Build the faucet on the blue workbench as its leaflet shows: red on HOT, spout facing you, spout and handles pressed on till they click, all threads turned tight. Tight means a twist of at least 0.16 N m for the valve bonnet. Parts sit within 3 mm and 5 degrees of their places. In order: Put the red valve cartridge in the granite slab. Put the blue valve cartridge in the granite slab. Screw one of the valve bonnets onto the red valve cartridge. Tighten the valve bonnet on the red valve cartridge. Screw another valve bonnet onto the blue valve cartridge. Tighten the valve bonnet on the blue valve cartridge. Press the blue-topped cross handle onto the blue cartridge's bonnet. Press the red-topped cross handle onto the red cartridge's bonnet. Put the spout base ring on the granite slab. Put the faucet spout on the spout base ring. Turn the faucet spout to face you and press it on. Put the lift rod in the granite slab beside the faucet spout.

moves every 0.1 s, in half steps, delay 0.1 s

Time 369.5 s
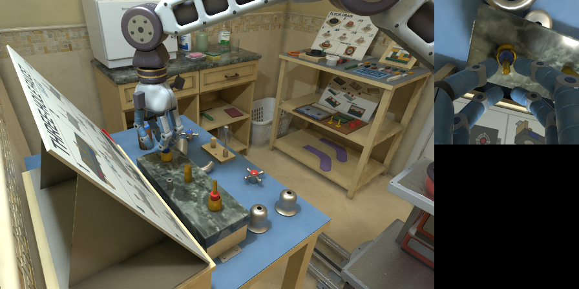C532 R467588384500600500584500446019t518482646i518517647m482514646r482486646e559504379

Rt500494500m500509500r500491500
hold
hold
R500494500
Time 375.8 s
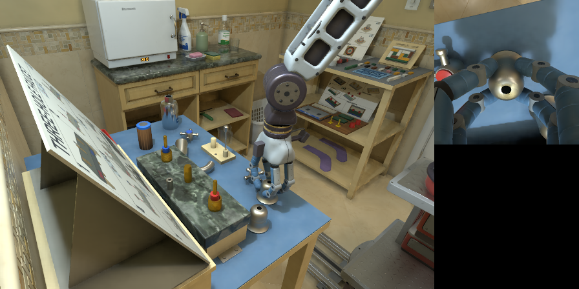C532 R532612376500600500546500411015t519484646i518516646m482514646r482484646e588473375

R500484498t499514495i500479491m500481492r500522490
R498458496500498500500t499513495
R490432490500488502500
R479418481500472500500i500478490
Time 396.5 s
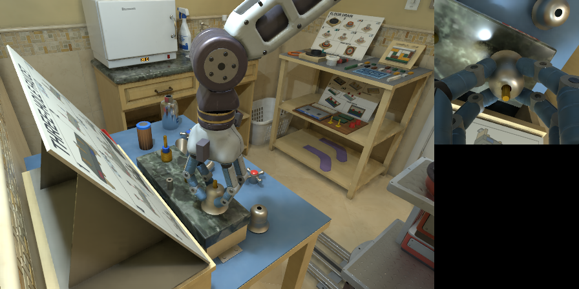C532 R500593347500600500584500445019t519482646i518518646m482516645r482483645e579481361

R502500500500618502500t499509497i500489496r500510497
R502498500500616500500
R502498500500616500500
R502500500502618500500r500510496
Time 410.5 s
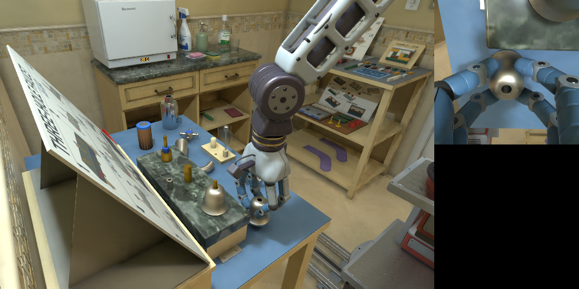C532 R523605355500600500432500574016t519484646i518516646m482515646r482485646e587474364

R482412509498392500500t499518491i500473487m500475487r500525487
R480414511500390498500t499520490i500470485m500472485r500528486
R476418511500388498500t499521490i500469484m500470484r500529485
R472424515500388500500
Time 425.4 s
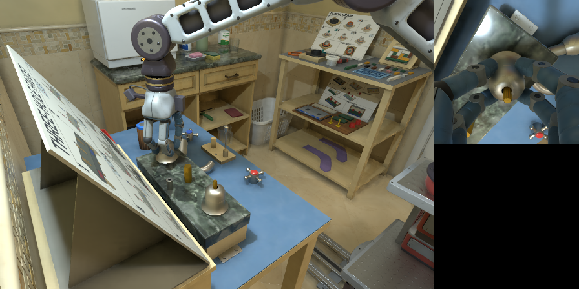C532 R469593388500600500538500593017t518484646i518517646m482516646r482484646e559503380

R500498500500616500500
R500496500502616500500
R500496500502610500500
R500496500500570500500
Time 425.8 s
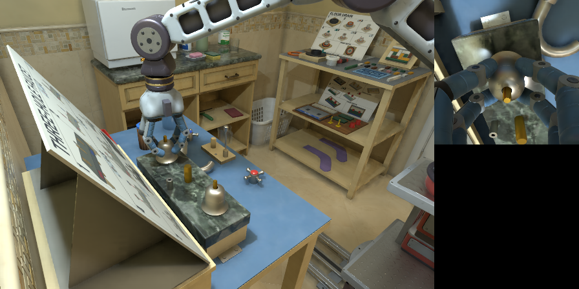C532 R469593388500600500594500535017t519484646i518517646m482516646r482484646e559503380

R500496500500528500500
Rt500507498i500491497m500490496r500508497
Rt500505498i500493497m500492497r500506497
Rr500506498
hold
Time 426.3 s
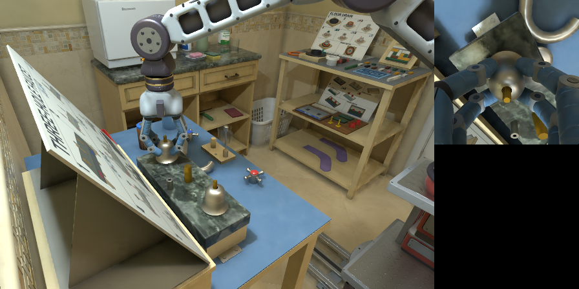C532 R469593388500600500599500514018t519483646i518517646m482516646r482484646e559503380

hold
R500494500
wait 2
Rt500505499i500494498m500493498r500506498
R500494500500498500500t500502499i500498499m500498499r500502499
R500494500500496500500t500499500i500501500m500501500r500499500
hold
R500498500500496500500t500499500r500499500
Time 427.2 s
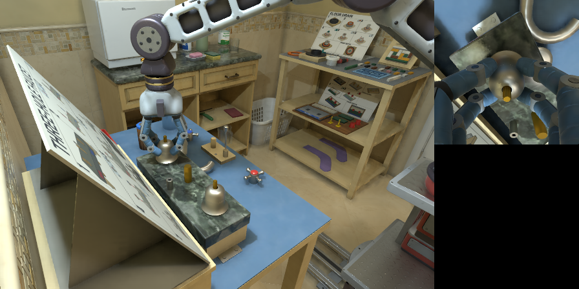C532 R469593388500600500599500516020t519483646i518518646m482517647r482483646e559503380

R500500500500488500500t500499500i500501500m500501500r500499500
R500500500500450500500t500497500i500503500m500503500r500497500
R500502500500410500500t500493500i500507500m500508500r500493500
R500502500500388500500m500509499
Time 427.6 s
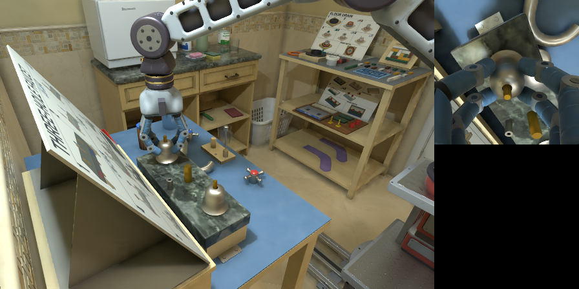C532 R469592388500600500595500530024t519481646i518520646m482519647r482481646e560503380

R502502500498384500500i500504500m500506500r500495500
R502500500498384500500t499498500m500502500
R500500500500384500500
R500500500500382500500m500499500
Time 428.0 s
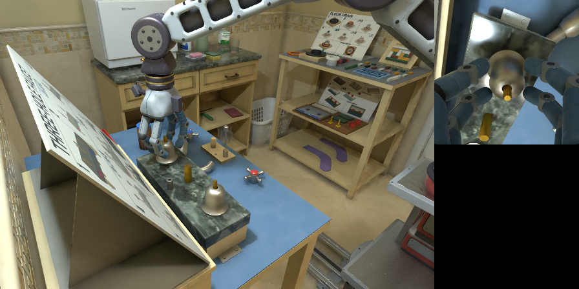C532 R469592388500600500544501590035t519474646i518526647m482527646r482474646e560502381

R500500500500382500500
R500500500500384500500
R500500500500384500500
R500500500500382498500
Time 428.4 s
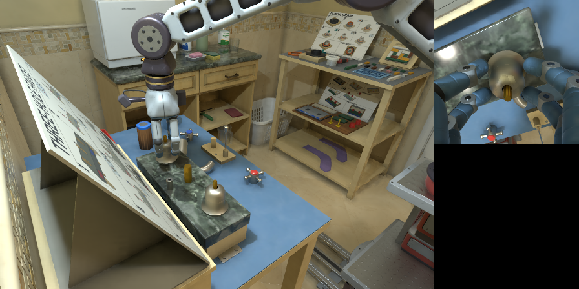C532 R469592388499600500463500593036t518474646i518526647m482526646r482474646e560502380

R500500500500382498500
R500500500498384500500
R500500500498384500500
R500500500500384500500
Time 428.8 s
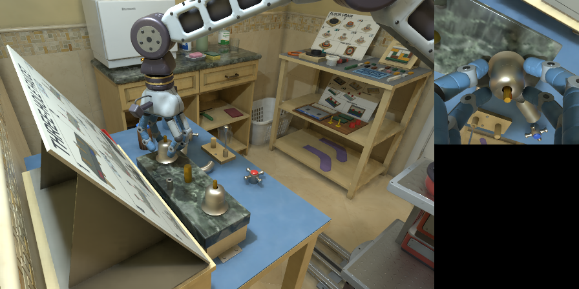C532 R469592388500600500406500535036t518474646i518526647m482526646r482474646e560502380

R500500500500382500500
R500498500500382500500
R500500500500384500500
R500500500500384498500
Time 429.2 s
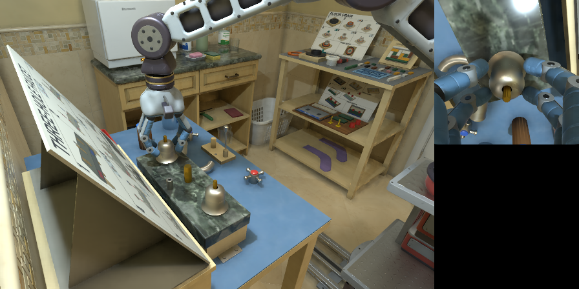C532 R469592388500600500411500454036t518474646i518526647m482526646r482474646e560502380

R500500500500384498500
R498500500498384500500
R500500500498384500500
R500500500500382500500
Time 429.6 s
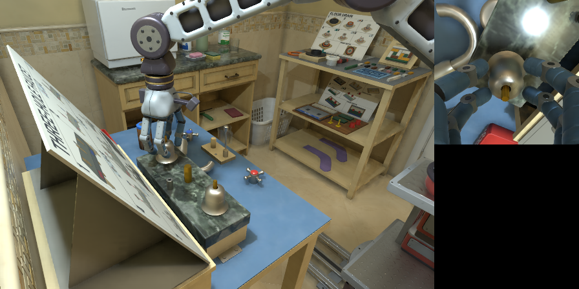C532 R469592388500600500474500403036t518474646i518526647m482526646r482474646e560503380

R500500500500382500500
R500500500500384500500
R500500500500384500500
R500500500500382500500
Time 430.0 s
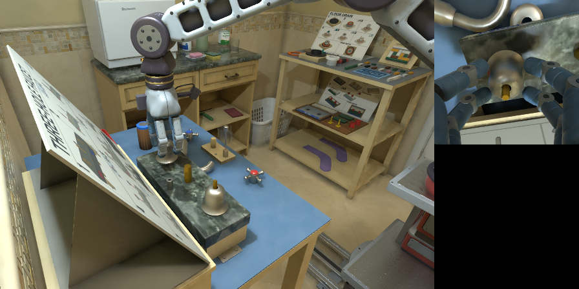C532 R469592388500600500554500416036t518474646i518526647m482526646r482474646e559503380

R500500500500390500500
R500500500500430500500
R500500500500472500500
R500500500
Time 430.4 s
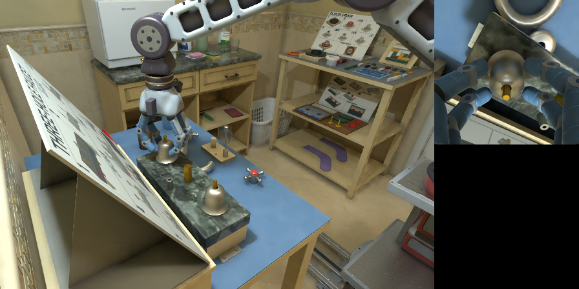C532 R469592388500600500596500472036t518474646i518526647m482526646r482474646e560502380

hold
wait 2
R500502500
R500504500
hold
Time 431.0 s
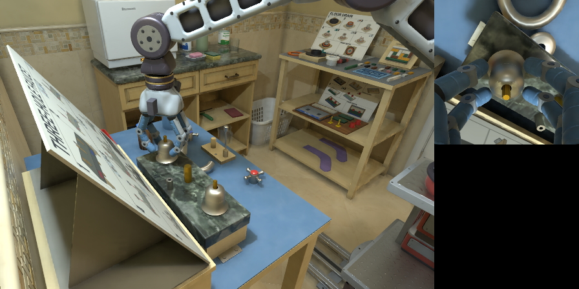C532 R469592388500600500597500474036t518474646i518526647m482526646r482474646e560502380

hold
hold
R500500500500502500500t500503500i500497500m500497500r500503500
Rt500507500i500493500m500493500r500507500
R500500500500504500500t500509500i500490500m500491500r500510500
